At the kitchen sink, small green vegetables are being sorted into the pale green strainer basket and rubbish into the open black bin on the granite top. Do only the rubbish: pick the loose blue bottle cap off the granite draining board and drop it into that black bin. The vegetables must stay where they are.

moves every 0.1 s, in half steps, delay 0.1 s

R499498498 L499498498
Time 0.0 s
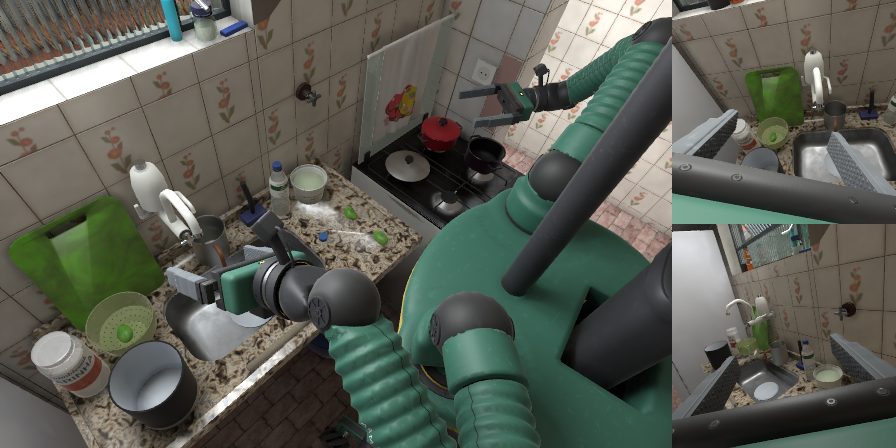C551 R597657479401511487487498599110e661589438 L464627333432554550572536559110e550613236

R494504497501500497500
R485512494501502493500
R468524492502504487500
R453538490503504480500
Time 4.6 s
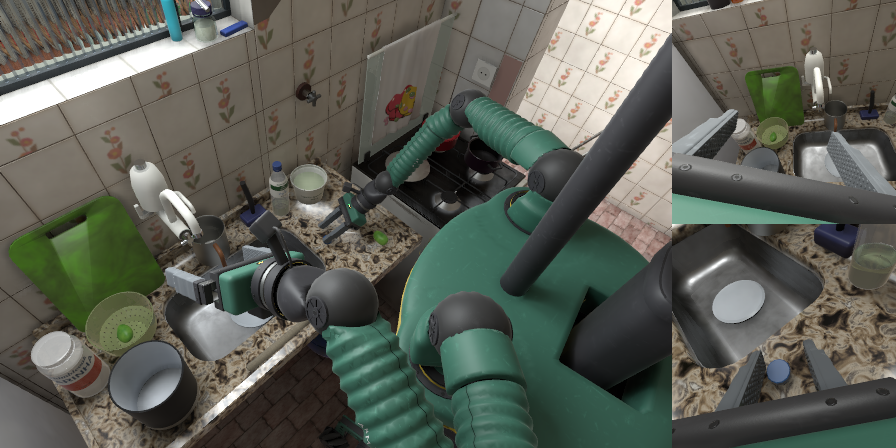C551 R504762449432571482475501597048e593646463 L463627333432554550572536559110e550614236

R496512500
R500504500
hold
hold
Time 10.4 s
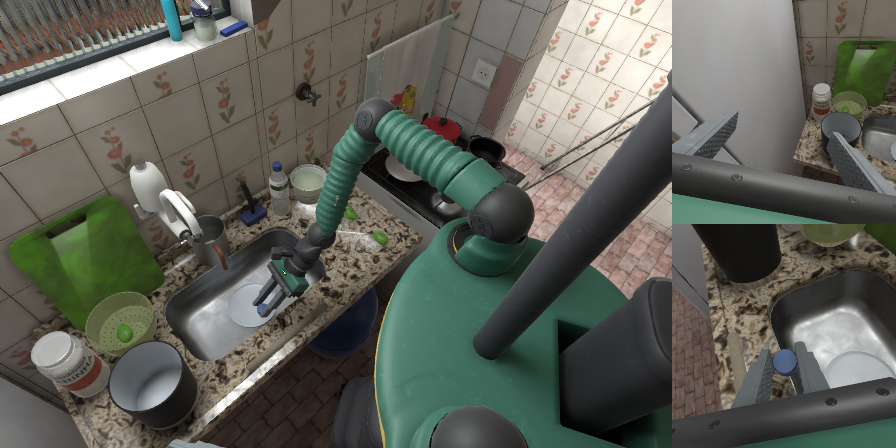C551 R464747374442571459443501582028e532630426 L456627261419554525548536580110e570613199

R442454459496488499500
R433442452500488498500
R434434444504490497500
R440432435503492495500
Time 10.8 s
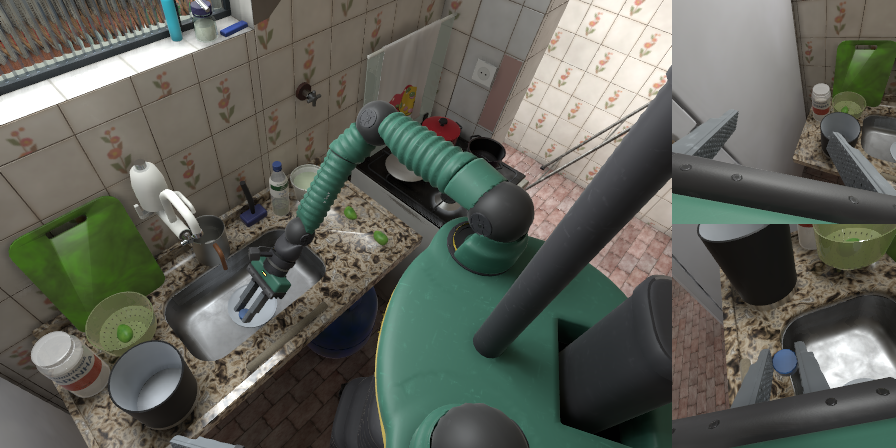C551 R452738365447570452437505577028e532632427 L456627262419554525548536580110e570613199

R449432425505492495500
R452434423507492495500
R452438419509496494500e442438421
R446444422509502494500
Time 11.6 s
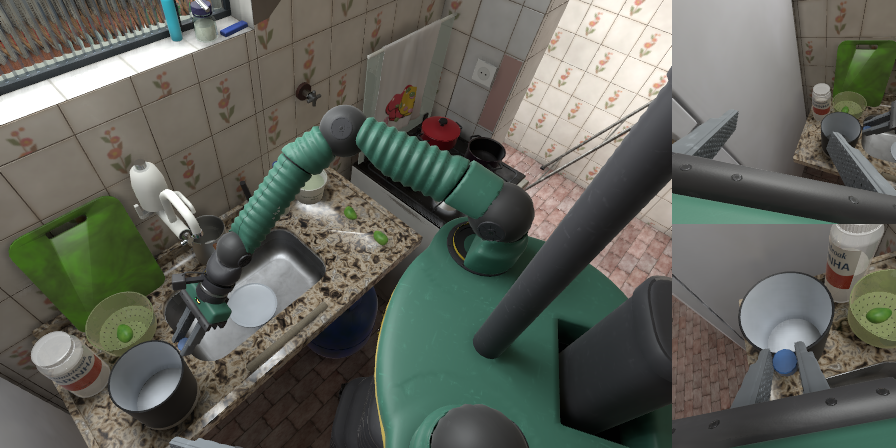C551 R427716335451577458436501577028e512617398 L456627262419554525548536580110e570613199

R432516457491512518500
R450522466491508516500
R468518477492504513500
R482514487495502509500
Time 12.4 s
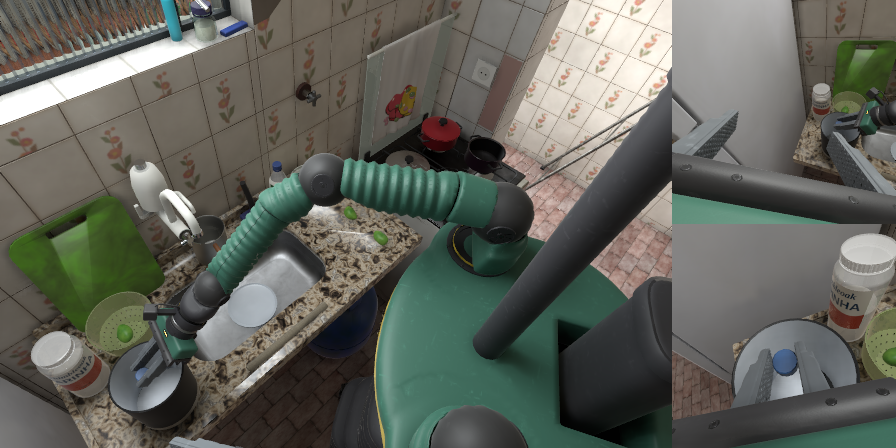C551 R409722322438566458443500582028e505626378 L456627262419554525548536580110e570613199

hold
hold
hold
R505498503
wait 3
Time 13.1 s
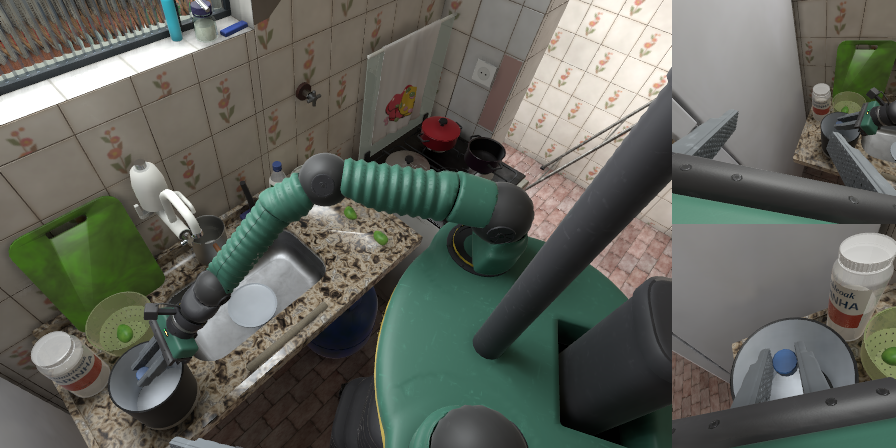C551 R409722322438566458443500582028e505626378 L456627262419554525549536580110e570613199

R502496502500500500532
hold
hold
R504496501
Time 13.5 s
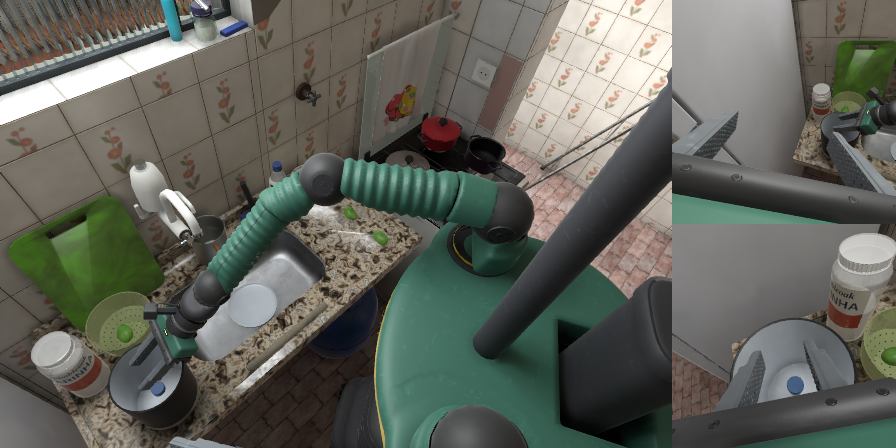C551 R409722322438566458443500582056e506626379 L456627262419554525549536580110e570613199

hold
hold
R507492503500500500540
R509484507500500500540
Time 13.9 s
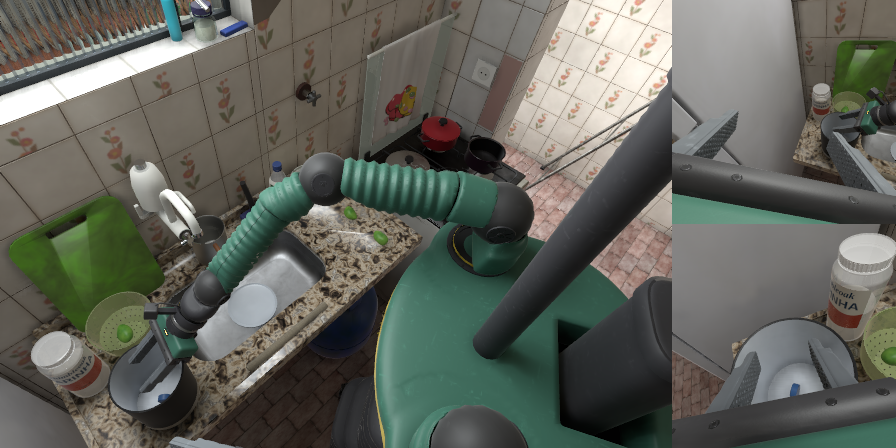C551 R410722322438566458443500582060e506626379 L456627262419554525549536580110e570613199

R516470509502500498540
R525454514501500496535
R534440521503500493500
R539430524505498493500
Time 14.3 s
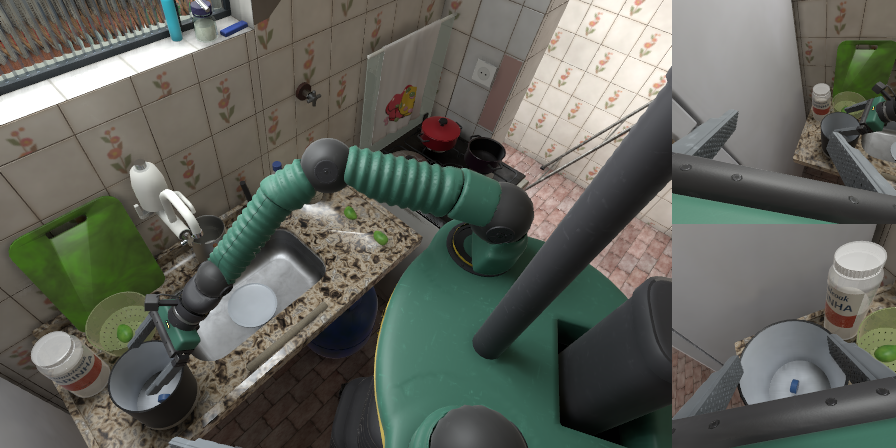C551 R413715325440568458443500582110e507619380 L456627262419554525549536580110e570613199

R538432522505498493500
R532442519503500493500
R524458512503500493500
R517470507
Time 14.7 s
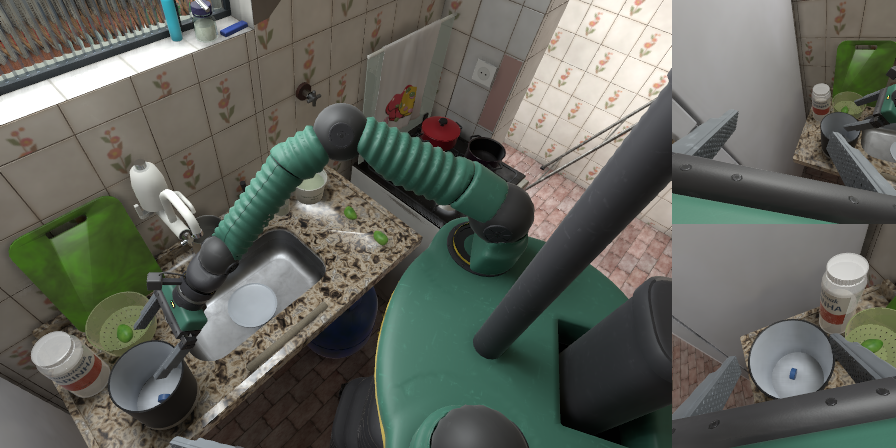C551 R419702329442572461443500582110e511606386 L456627262419554525549536580110e570613199

R511482504
hold
hold
R504496501
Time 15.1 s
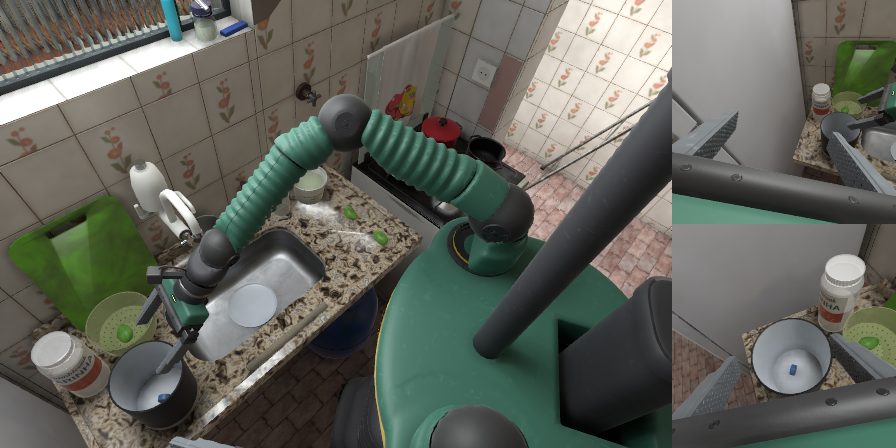C551 R420700330444573461443500582110e513603389 L456627262419554525549536580110e570613199

R504496501
hold
hold
hold
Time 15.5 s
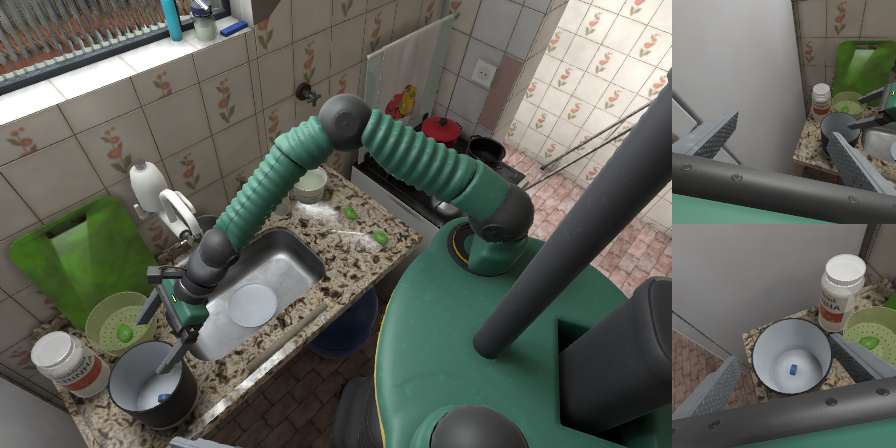C551 R420700330444573461443500582110e513603389 L456627262419554525549536580110e570613199

hold
hold
hold
hold
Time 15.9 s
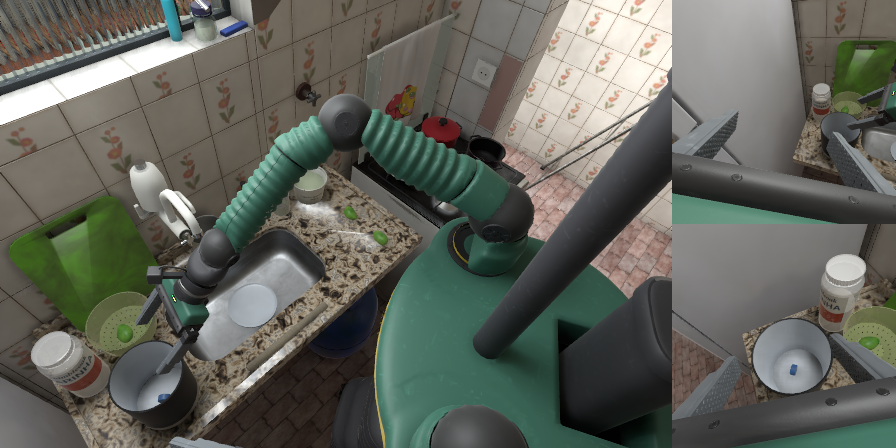C551 R420700330444573461443500582110e513603389 L456627262419554525549536580110e570613199

done
